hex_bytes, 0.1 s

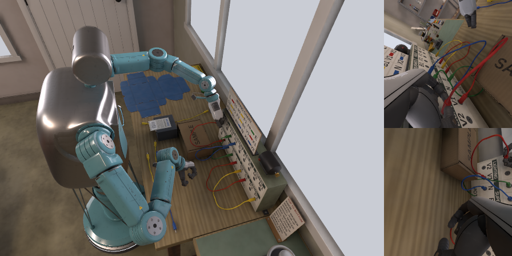R 22 977 580, 25 87 -43, 55 24 80, 13, tips 18 27 107, 17 67 108, 6 44 74. L 163 898 874, 25 96 8, -31 0 95, 1, tips 15 -36 105, 18 -57 108, 7 -45 63. Base. Camera 1800, 2 73 69, 100 -3 0

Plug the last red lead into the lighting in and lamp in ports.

800800800800800800DBD8008008008008008008008008008308067F6800800800FF7800800800800800800800800800800800800
